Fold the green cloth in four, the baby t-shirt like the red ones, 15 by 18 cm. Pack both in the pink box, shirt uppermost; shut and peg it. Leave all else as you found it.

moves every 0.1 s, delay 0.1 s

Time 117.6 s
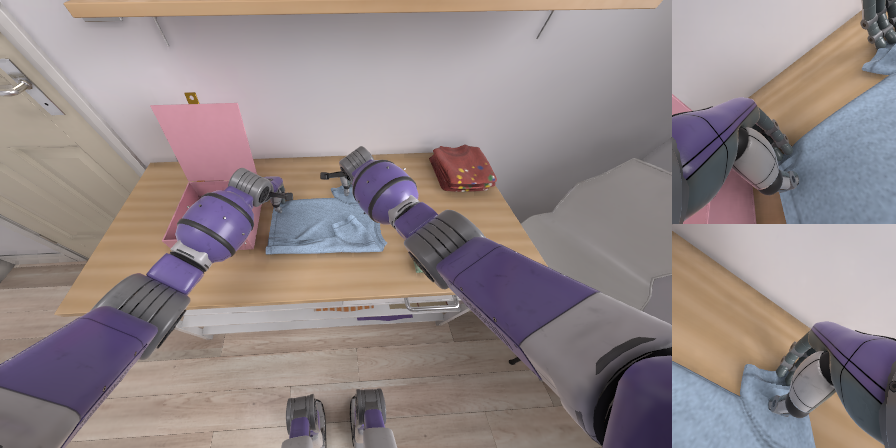C555 R507637387500600505498495600022t514525625i521563626m504560626r488563622e540575294 L454637369500600504502504400019t514475624i521441626m504441625r488443622e427585273 E495555

Rt501508499i500494500m500494499r500494500 Lt501494500i500506500m500505500r500506500
Rt501508499i500494500m500494499r500494500 Li500506500m500505500r500506500
Rt501508500i500494500m500494500r500494500 Lt500494500i500506500m500505500r500506500
Rt500506500i500494500m500495500r500494500 Lt500494500i500507499m500505500r500505499
Rt500506500i500494500m500495500r500494500 Lt500494500i500506498m500505500
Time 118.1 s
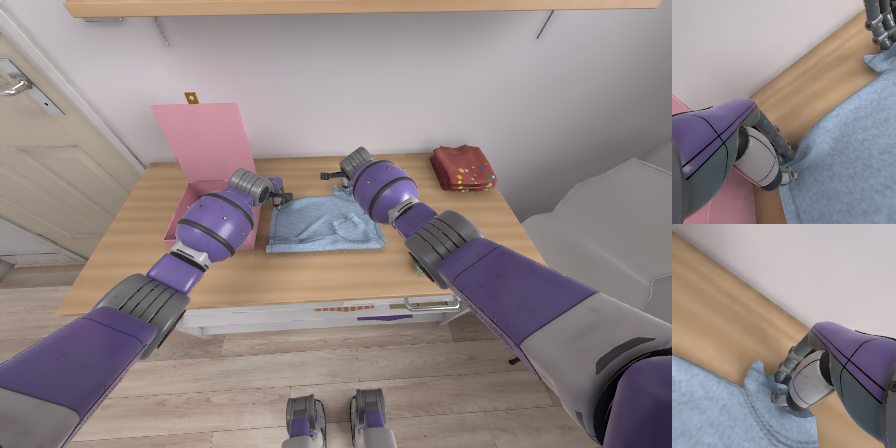C555 R507637387500600505498495600005t515533625i521555626m504551626r488554622e540575294 L454637369500600505502505400006t514469625i521449626m504448626r487452622e427585273 E495555

Rt500507499i500493499m500495499r500494500 Lt501493500m500506500r500501500
Rt500507499i500494498r500494500 Lt501495500
Rt501504499i500497499m500499499 Lt502479494i499508497m500506497
Rt502521492i498489495m501494497 Lt505464484i498516492m501510494
Rt505535483i497480490m502490494 Lt507456475i497521487m501514491
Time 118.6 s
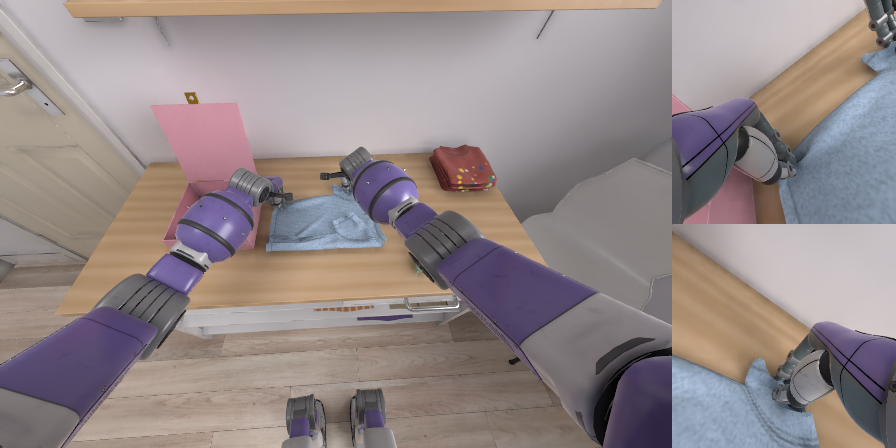C555 R507637387500600506498494600000t514536625i521550625m504548625r487547622e540575294 L454637369500600505502505400000t514463625i520457623m504452626r487453622e427585272 E495555

Rt507543475i497474486m502487492 Li497519488m501514492
hold
R501504500m503489494 L500503499
R501500498 L499501499t507459476
R501495497 L499498498
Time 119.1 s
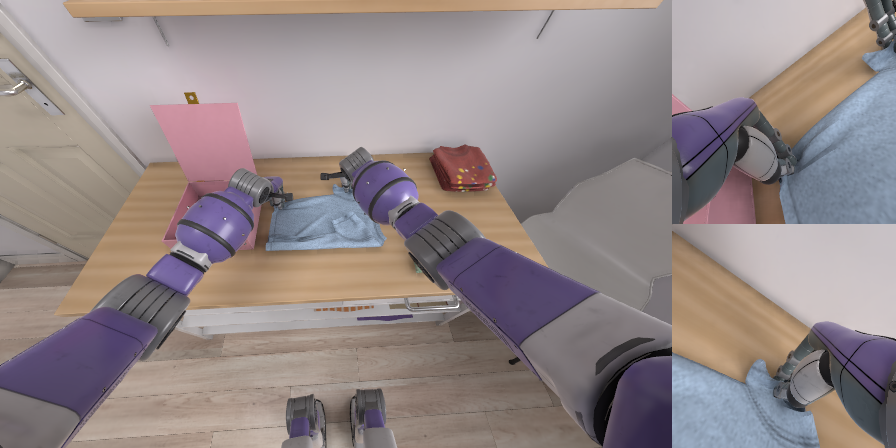C555 R507637387500600505498495600000t514538624i521550625m503546625r487546622e540576294 L454637369500600505502505400000t514462624i521457623m504452626r487453622e427585272 E495555

R501491497m502488493 L499496497
R501488497 L500494497m501515491
R500489496 L500494497
R500491496 L500494498
R501494498
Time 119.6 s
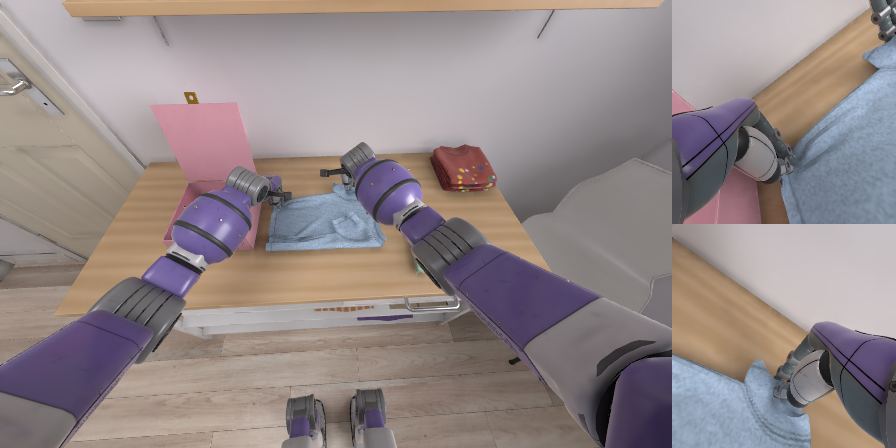C555 R507632385500600505498495600000t515538624i521550625m504546625r487546622e544578292 L454634367500600505502505400000t513461623i521457623m504451626r487453622e426585271 E495555

L500499499t508461477
hold
L500500500
R499500500
hold
R499500500
R499501500 L500500501
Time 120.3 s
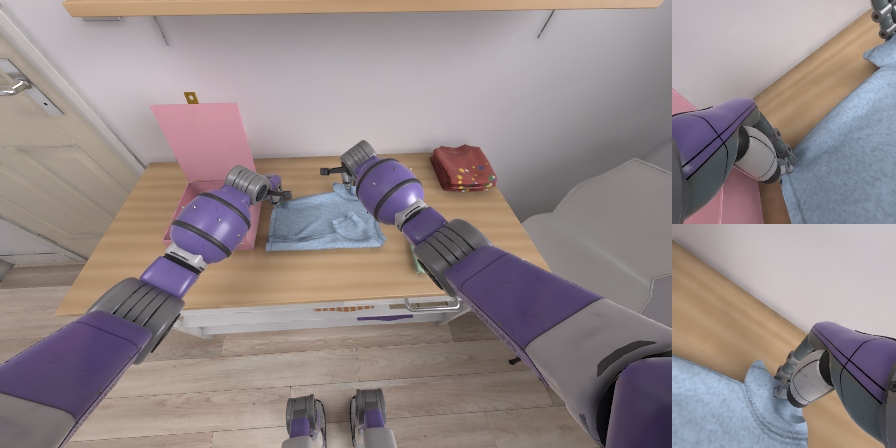C555 R507631385500600505498495600000t515538624i521550625m504546625r487546622e544578292 L454634367500600505502505400000t513460623i521457623m504451626r487453622e426585271 E495555

hold
hold
R500500500
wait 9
R500495497501500500500 L500500499501500501500
R501491494502500500500 L501500499502500501500
R501489492502500500500 L501499499503500500500e496501497
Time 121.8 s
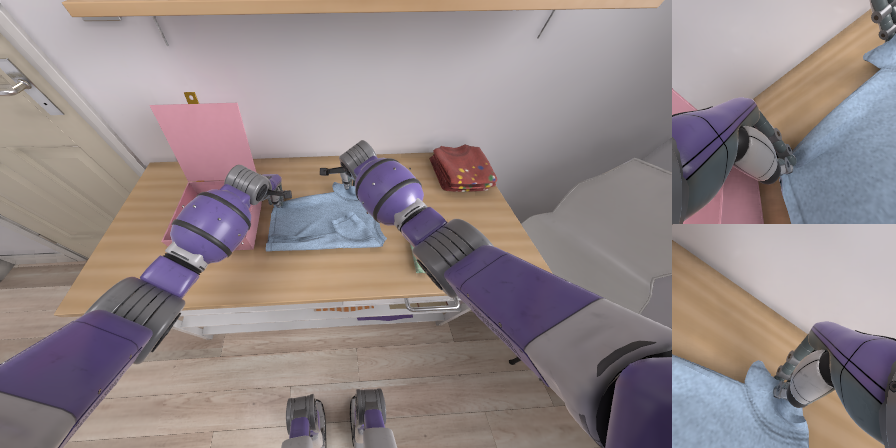C555 R507630384500600506498494600000t515538624i521550625m504546625r487546622e545579290 L454634367500600505502505400000t513460623i521457623m504451626r487453622e426585270 E495555

R501489491502500500500 L500499499503500500500
R501489490502500500500 L499500498503500500500
R502490488503500501500 L500500498503500500500
R502491488503500501500e514507491 L500499498503500500500
R502492487503500500500 L500499498503500501500
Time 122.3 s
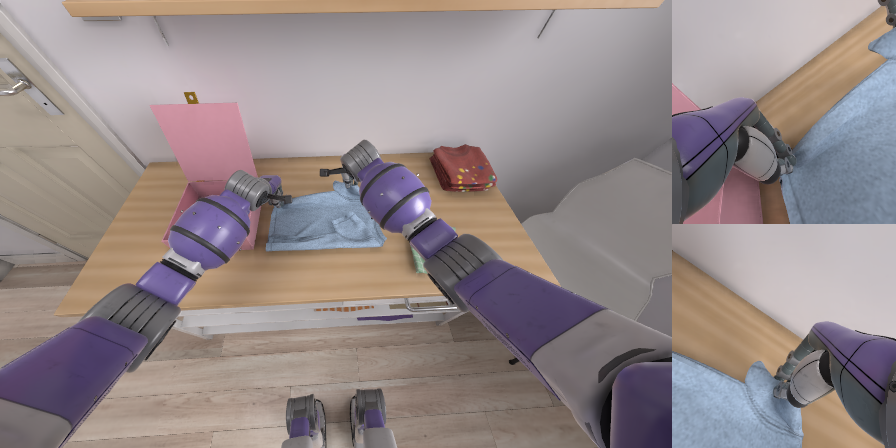C555 R508624379499599511498489599000t515538624i521550625m504546625r487546622e551584286 L454633367500599511502511401000t513460623i521457623m504451626r487453622e424586268 E495555

R501494486503500500500 L501500498504500501500
R502497484504500500500 L500500498504500500500
R503500482505500501500 L500501497505499500500
R503502481505500501500 L500500497506499501500
R503504480506499500500 L501500496506500501500
